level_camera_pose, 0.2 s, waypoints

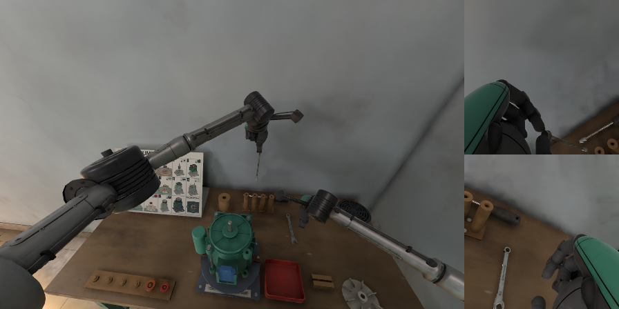R 248 536 372, 0 100 0, 41 0 91, 12, tips 17 28 106, 17 66 108, 6 43 74, -10 40 66, -21 39 60. L 98 340 524, 1 100 1, -15 1 -99, 0, tips 17 -35 106, 19 -55 108, 6 -45 63, -10 -43 56, -22 -42 51. Base. Camera 693, 0 57 82, 100 0 0
R562634343500600500541500591012t500500500i500500500m500500500r500500500l500500500 L525585381501600501485501401000t500500500i500500500m500500500r500500500l500500500 B500500500

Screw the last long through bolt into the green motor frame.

R563637346500600500544500590012t499500500 L522578369500600500473500404000t500494497i501505497l501501501
